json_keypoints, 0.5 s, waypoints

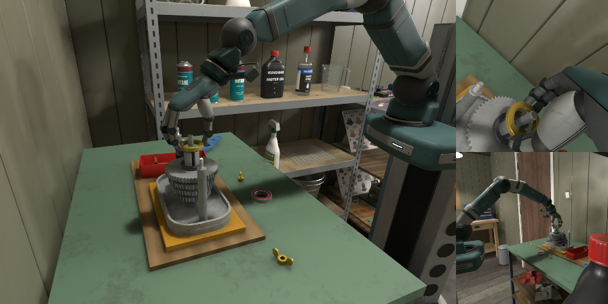R 731 210 972, 1 1 -100, 96 27 1, 45, tips 15 15 124, 24 76 125, 6 75 125. Camera 716 764 1176, -11 -92 -38, -99 12 1
{"arm": {"points": [729.8, 209.6, 1091.9, 699.1, 201.5, 971.6, 762.0, 219.3, 972.1], "thumb": [15.4, 14.8, 124.4], "index": [23.6, 75.6, 125.4], "middle": [6.0, 74.7, 125.2]}}

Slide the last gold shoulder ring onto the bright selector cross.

{"arm": {"points": [729.6, 209.8, 1060.8, 706.1, 203.7, 940.5, 755.0, 217.6, 941.0], "thumb": [16.2, 30.4, 122.4], "index": [22.7, 67.3, 124.2], "middle": [6.0, 67.5, 123.2]}}
